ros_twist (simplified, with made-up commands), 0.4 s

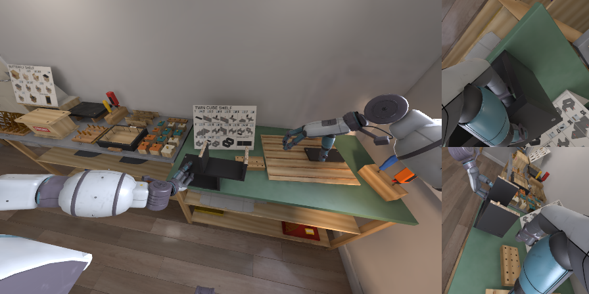R 585 -246 326, 3 9 -100, 26 96 9, 119, tips 22 -14 152, 29 124 155, 6 130 154. L 564 251 134, 97 -24 0, 0 0 100, 10, tips 22 -35 155, 29 -65 154, 6 -66 153. Base. Camera 127 13 757, 70 12 -71, 17 -99 0

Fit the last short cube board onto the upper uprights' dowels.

right_twist: {linear: {x: 0.000, y: 0.000, z: 0.000}, angular: {x: 0.00, y: 0.00, z: 0.00}}
right_gripper: {position: 0.119}
right_thumb: {thumb_x: 0.000, thumb_y: 0.000, thumb_z: 0.000}
right_index: {index_x: 0.000, index_y: 0.000, index_z: 0.000}
right_middle: {middle_x: 0.000, middle_y: 0.000, middle_z: 0.000}
left_twist: {linear: {x: -0.007, y: 0.054, z: 0.000}, angular: {x: 0.00, y: 0.00, z: 0.00}}
left_gripper: {position: 0.000}
left_thumb: {thumb_x: 0.000, thumb_y: 0.000, thumb_z: 0.000}
left_index: {index_x: 0.000, index_y: 0.000, index_z: 0.000}
left_middle: {middle_x: 0.000, middle_y: 0.000, middle_z: 0.000}
cmd_vel: {linear: {x: 0.006, y: -0.057}, angular: {z: 0.000}}
